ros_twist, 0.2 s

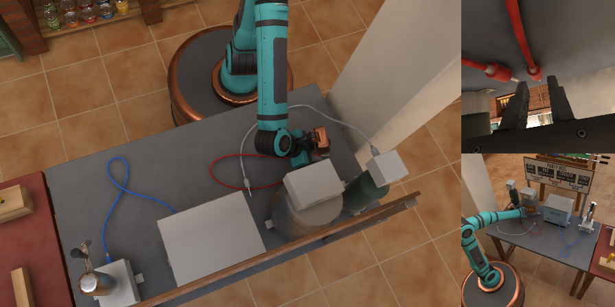R 583 -122 34, 36 67 -65, -88 48 1, 24. Camera 723 -667 1161, -25 26 -93, 59 80 7

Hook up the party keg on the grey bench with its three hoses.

twist: {linear: {x: 0.001, y: -0.001, z: -0.046}, angular: {x: -0.01, y: 0.01, z: -0.01}}
gripper: {position: 0.024}
